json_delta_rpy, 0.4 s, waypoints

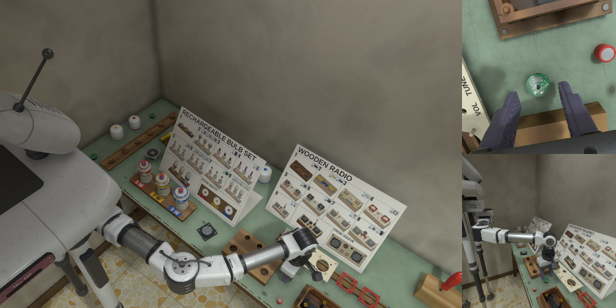R 549 -568 44, -2 0 -100, -100 -1 2, 42. Base. Camera -18 -660 1199, 56 37 -74, 62 -78 7

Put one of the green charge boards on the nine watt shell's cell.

{"arm": {"position": {"x": 1.2, "y": -0.1, "z": -27.3}, "rotation": {"roll": -0.1, "pitch": -0.1, "yaw": -0.1}}}
